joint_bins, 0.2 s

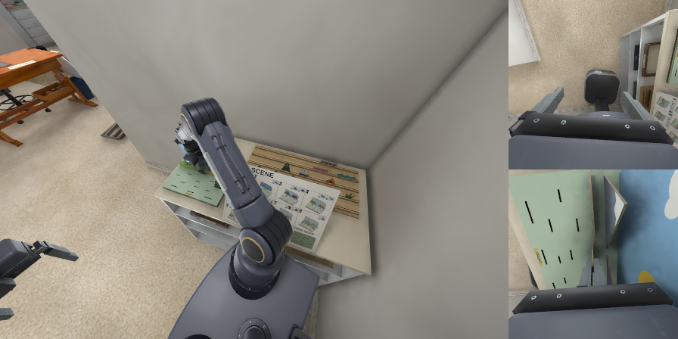R joints 7 49 -21 75 -5 50 150, 545 -387 907, 0 -2 -100, 21 -98 2, 2. L joints -30 16 -12 96 -16 76 23, 420 150 1153, 0 0 -100, 0 -100 0, 110. Torso joints 582. Base. Head -58 52. Camera 13 -65 1589, 33 -53 -79, -85 -53 0

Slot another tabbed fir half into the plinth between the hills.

128 129 128 128 128 127 128 1 128 128 128 128 128 128 128 255 128 128 128 128 128 128
